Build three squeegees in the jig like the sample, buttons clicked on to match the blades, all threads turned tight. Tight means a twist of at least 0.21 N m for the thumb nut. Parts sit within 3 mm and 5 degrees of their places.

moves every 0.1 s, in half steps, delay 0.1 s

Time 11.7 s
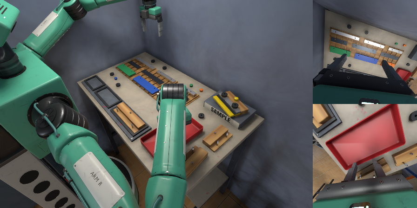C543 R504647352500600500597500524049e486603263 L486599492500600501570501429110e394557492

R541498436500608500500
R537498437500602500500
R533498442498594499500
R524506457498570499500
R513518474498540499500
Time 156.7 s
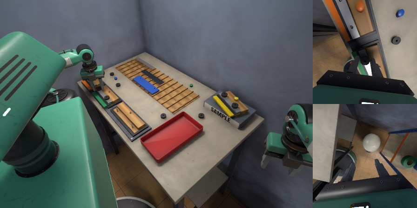C543 R575637314500600500592500461061e557574223 L406653449500600501595500531036e326600402

L500498497500476500500
hold
hold
hold
L500498497500452500500e500502503
L500498497500402500500
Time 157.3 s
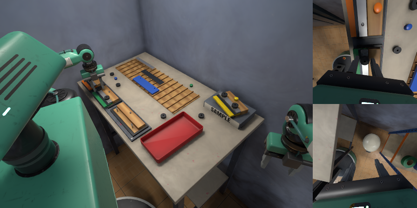C543 R575637314500600500592500461061e557574223 L406653449499600501589500545036e326600402

L498498499500384500500e499500502
L497496498502384501500
L497498498502384501500e499502502
L500498497500400500485
L500498497501482498500
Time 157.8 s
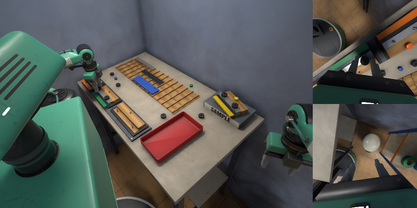C543 R575637314500600500592500461061e557574223 L406653449499600501496499600030e326600402

L500498497501568498500e502502501
L500498497500608500500
L500498497500616500500e502504504
L500498497500616500494
L500498497500616500500e500504503
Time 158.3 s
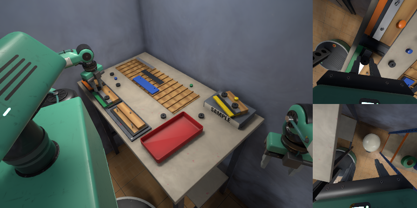C543 R575637314500600500592500461061e557575223 L406653449500600501567500575027e326600402

L500498497500618500500
L500498497500616500500e500502503
L500498497500616500500e500504503
L500498497500616500500
L500498497500616500500e500500503
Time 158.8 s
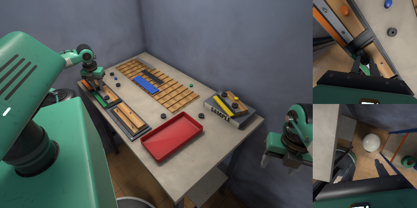C543 R575637314500600500592500461061e557574223 L406653449499600501597501475027e326600402

L500498497500616500500e502506501
L498498499498616499500
L498498499500616500500e500500503
L498498499500618500500e500504503
L500498497500618500500
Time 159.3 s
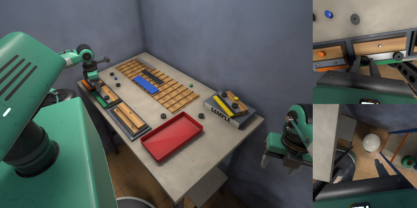C543 R575637314500600500592500461061e557575223 L406653449499600501522501402027e326600402

L500498497500616500500e500500503
L500498497500616500500
L500498497500616500500e499504502
L500498497500616500500
L500498497500616500500e500502503
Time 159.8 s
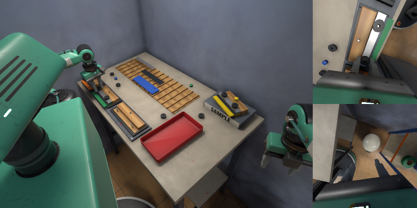C543 R575637314500600500592500461061e557575223 L406653449499600501417500445027e326600402

L500498497500616500500e502506501
L500498497498616499500
L500498497498616499500e502498501
L500498497500616500500e500502503
L500498497500600500510
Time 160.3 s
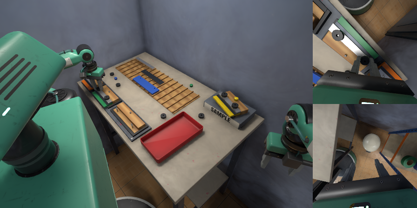C543 R575637314500600500592500461061e557575223 L406653449499600501413499549027e326601402

L500498497500520500506e502506501
L500498497501432498508
L498498499501392498500e499498502
L497498498500384500500e502502501
L498498499500384500500
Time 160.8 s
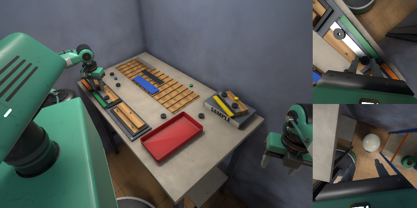C543 R575637314500600500592500461061e557575223 L406653449500600501401500513037e326601402

L498498499500384500500e502496504
L500498497500384500500e503502502
L500498497500384500500e502502504
L500498497500384500500e502498504
L500498497500384500500e502498504
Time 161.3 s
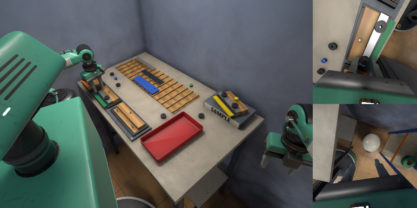C543 R575637314500600500592500461061e557574223 L406653449500600501443501418036e326601402

L498496499500384500500e502498504
L497498498500384500500e502498504
L498498496500384500500e502500504
L500498497500392500500
L500498497500432500500e502498504
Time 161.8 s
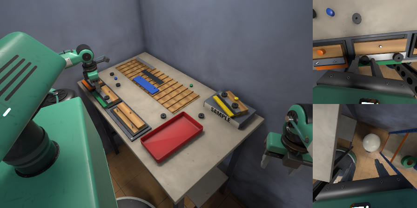C543 R575637314500600500592500461061e557575223 L406653449500600501546501411036e326601402

L498498499500476500500
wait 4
L500498497
hold
L500498497
hold
hold
L500498497500450500500e502502504
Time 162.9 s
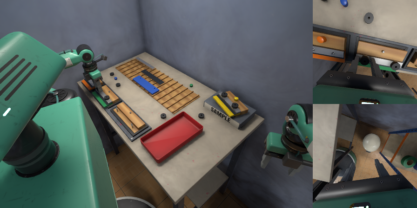C543 R575637314500600500592500461061e557575223 L406653449500600501563501422036e326600402

L500498497500402500500e502502504
L500498497500386500500e500500503
L498498499500384500500e502500501
L498498499500384500500
L500498497500384500500e500498503
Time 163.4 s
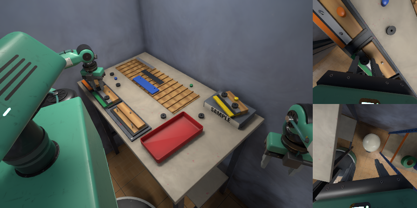C543 R575637314500600500592500461061e557574223 L406653449500600501600500491036e326601402

L498498496500384500500e502504501
L500498497500384500500e500504503
L498496499502384501500
L498496499502384501500e500498503
L500498497500384500500
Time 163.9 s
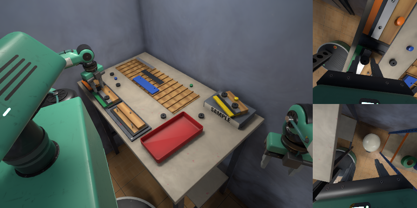C543 R575637314500600500592500461061e557575223 L406653449499600501554500584036e326600402

L500498497501400498485e502500501
L498498496501480498500
L498498496500568500500e500506503
L498498499500610500500
L498498499500616500500e502502504
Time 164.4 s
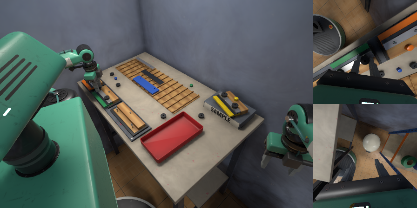C543 R575637314500600500592500461061e557574223 L406653449500600501518499598027e326600402

L498498499500616500494
L498498499500616500500e500502503
L498498499500616500500
L498498499500616500500e502504504
L500498500500616500500
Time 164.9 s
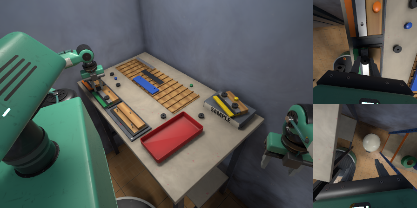C543 R575637314500600500592500461061e557575223 L406653449499600501598500518026e326600402

L500498500500616500500e501502506
L501498498501616498500
L501498498501616498500e500502503
L501498498500618500500e502506504
L501498498500618500500
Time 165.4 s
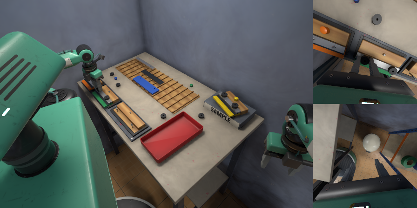C543 R575637314500600500592500461061e557575223 L406653449499600501561501421026e326601402

L501498498501616498500e500500503
L502498497501616498500e502504501
L500498497500616500500
L500498497500616500500e501500506
L500498497500616500500
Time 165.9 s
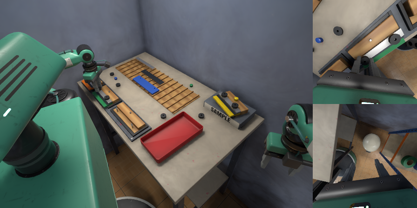C543 R575637314500600500592500461061e557575223 L406653449500600501468501405025e326600402

L500498497500616500500e500502503
L500498497500616500500e500504503
L500498497500618500500e503504502
L500498497500618500500
L500498497500616500500e503502502
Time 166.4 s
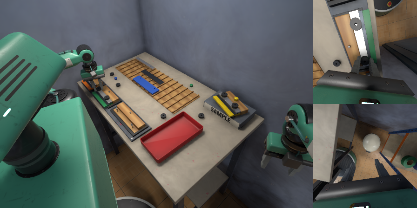C543 R575637314500600500592500461061e557575223 L406653449500600501400500497025e326600402

L500498497500616500500
L500498497500600500510e503502502
L500498497500518500508
L500498497500432500500e502500504
L498498499500392500503e503500502
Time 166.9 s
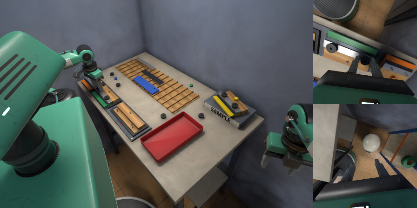C543 R575637314500600500592500461061e557575223 L406653449500600501415499553033e326601402

L498498499500384500500e502500504
L498498499500384500500e502498504
L500498497500384500500e502500504
L500498497500384500500e502500501
L498498496500392500500e502502501
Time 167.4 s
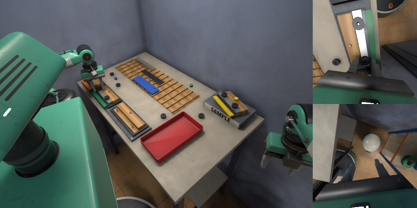C543 R575637314500600500592500461061e557575223 L406653449500600501413500450036e326601402

L497498498500432500500
L498498499500476500500
hold
hold
L500498497500452500500e502498504
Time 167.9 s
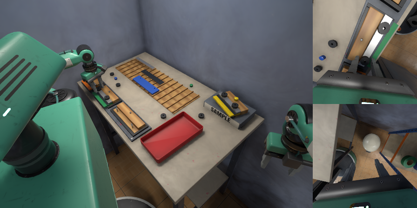C543 R575637314500600500592500461061e557575223 L406653449500600501441501419036e326601402

L500498497500402500500e502498504
L500496497502386501500e500500503
L498496499502384501500e500500503
L498498499500384500500e502500501
L498498496500384500500e500498503
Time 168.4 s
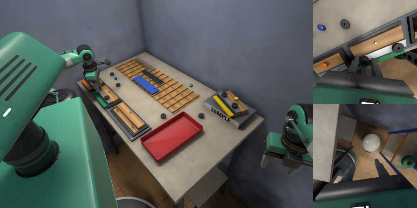C543 R575637314500600500592500461061e557575223 L406653449499600501527502404036e326601402

L498498496500384500500e502498501
L500498497500384500500e500500503
L498498499500384500500e502500501
L498498499500384500500e502500501
L500498497501384498500e502500501
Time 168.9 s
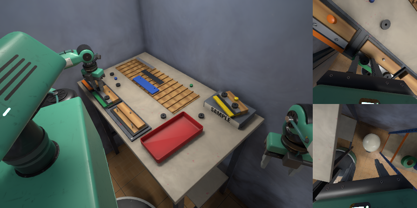C543 R575637314500600500592500461061e557575223 L406653449499600501595501469036e326600402

L500498497501384498500e502502501
L500498497500384500500e500500503
L498498499500384500500e502500504
L498498499500384500500
L500498497500384500500e500498503
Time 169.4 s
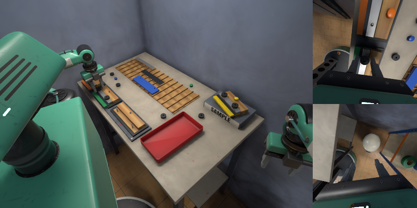C543 R575637314500600500592500461061e557575223 L406653449500600501563499578036e326600402

L498496496500384500500e500504503
L500498497500400500485
L498498499500480500500e500500503
L498498499500568500500
L500498497501608498500e500502503
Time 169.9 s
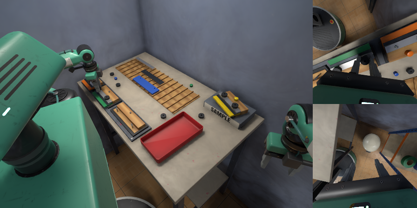C543 R575637314500600500592500461061e557575223 L406653449500600500508500600026e326600402

L500498497501616498500e502504501
L500498497500616500495e500504503
L498498499500616500500
L498498499500618500500e500500503
L498498499500616500500
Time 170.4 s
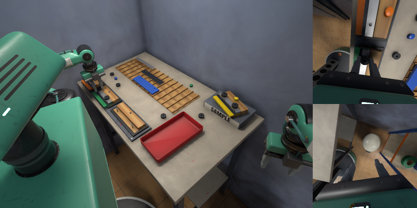C543 R575637314500600500592500461061e557575223 L406653449500600501592500539026e326600402

L500498497500616500500e499502504
L500498497501616498500
L500498497501616498500e500502503
L500498497500616500500e502504504
L500498497500618500500
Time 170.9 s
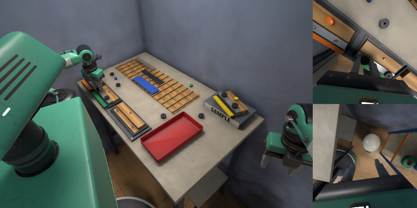C543 R575637314500600500592500461061e557575223 L406653449500600501577501436026e326601402

L501498498500618500500e501500506
L500498497500616500500
L500498497500616500500e500502503
L500498497500616500500e502506501
L500498497500616500500
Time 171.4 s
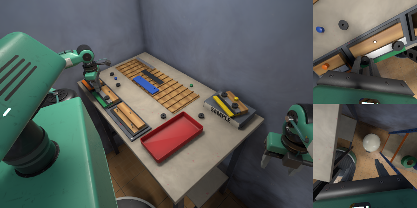C543 R575637314500600500592500461061e557575223 L406653449499600501478501402025e326601402

L500498497500616500500e500500503
L500498497500616500500
L500498497498616499500e500502503
L500498497498616499500e500504503
L500498497500616500500e500502503
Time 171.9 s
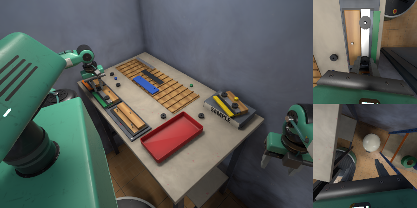C543 R575637314500600500592500461061e557575223 L406654449499600501407500464025e326600402

L500498497500616500500e500500503
L500498497500616500500e502502501
L500498497500602500510
L500498497500522500508e500498503
L500498497500444500500
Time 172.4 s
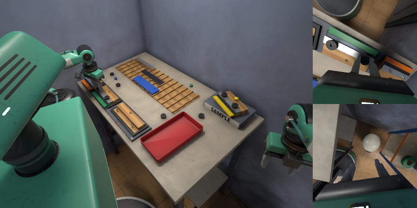C543 R575637314500600500592500461061e557574223 L406654449499600501423499563033e326600402

L498496499501444498500e499502502
L498496499501478498500
L498498496500496500500
hold
hold
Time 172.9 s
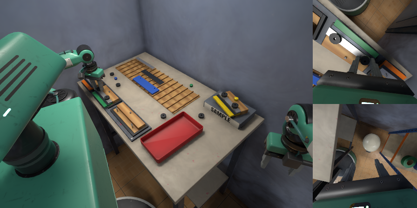C543 R575637314500600500592500461061e557575223 L406653449500600501408499539033e326601402

L498498499
hold
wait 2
L500498497500454500503e502502501
L500498497500408500500e500502503
L498498499500392500500e502500501
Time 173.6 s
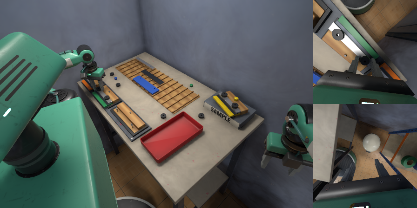C543 R575637314500600500592500461061e557575223 L406654449499600501401499516036e326601402

L498498499500392500500e500498503
L500498497500392500500e502498501
L500498497500390500500e500500503
L500498497502390501500e499500504
L498498499502390501500e503500502
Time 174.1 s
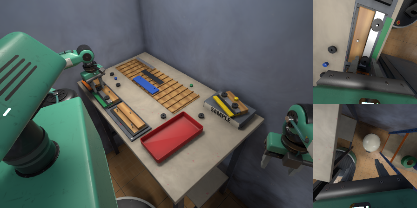C543 R575637314500600500592500461061e557575223 L406654449500600501435501424036e326601402

L498496499500392500500e500500503
L500498497500392500500e500500503
L500498497500390500500e500500503
L500498497500390500500e502500501
L498498499500390500500
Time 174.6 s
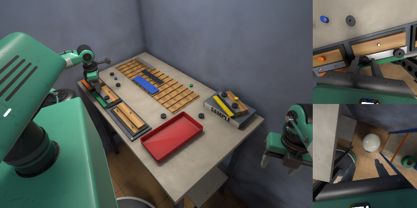C543 R575637314500600500592500461061e557575223 L406654449500600501532501405036e326601402

L498498499500392500500e500498503
L500498497500392500500e502506501
L500498497500390500500
L498498496500390500500e500498503
L498496496500390500500e500504500
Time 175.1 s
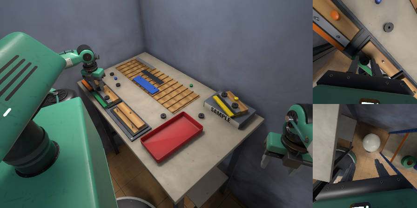C543 R575637314500600500592500461061e557575223 L406654449499600501598501479036e326600402

L498498499500390500500
L498498499502392501500e499498504
L500498497502392501500e500504503
L500498497501390498500
L500498497501390498500e500500503
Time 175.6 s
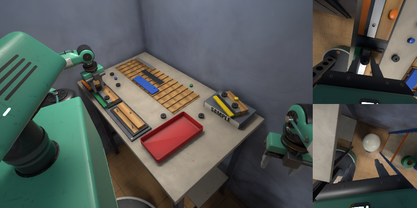C543 R575637314500600500592500461061e557575223 L406654449500600501560499580036e326600402

L498496499500406500482
L498498499500486500500e502502504
L500498497500570500500
L500498497500610500500e499502504
L500498497500618500500e502504501
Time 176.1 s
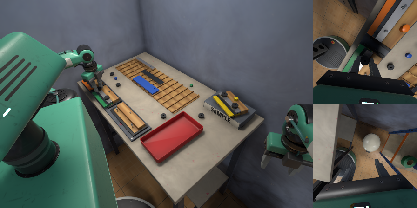C543 R575637314500600500592500461061e557575223 L406653449499600501567500574027e326600402

L500498497500618500500e502504501
L500498497500616500500
L500498497500616500500e500498503
L500498497500618500500e500504503
L500498497500618500500
